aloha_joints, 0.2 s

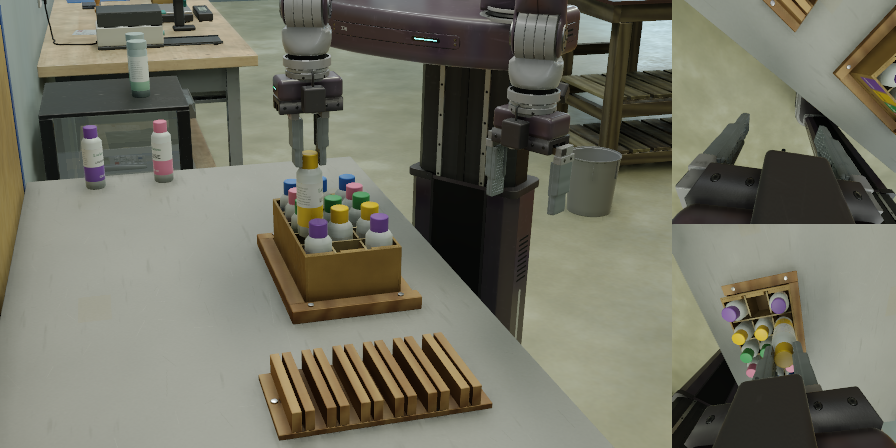R joints -33 28 41 86 1 24 -21, 378 19 222, -1 0 -100, 80 -60 -1, 26. L joints 33 17 52 111 -16 -1 -26, 264 320 196, 1 0 -100, -15 -99 0, 94. Torso joints 942. Base. Camera 1350 852 625, -72 -58 -37, -63 78 0
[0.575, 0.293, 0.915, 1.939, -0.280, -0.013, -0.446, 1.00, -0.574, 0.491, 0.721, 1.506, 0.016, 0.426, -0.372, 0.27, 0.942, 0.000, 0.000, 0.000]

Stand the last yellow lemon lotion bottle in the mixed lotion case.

[0.575, 0.293, 0.916, 1.938, -0.280, -0.013, -0.447, 1.00, -0.573, 0.532, 0.732, 1.484, 0.014, 0.397, -0.372, 0.17, 0.942, 0.000, 0.000, 0.000]
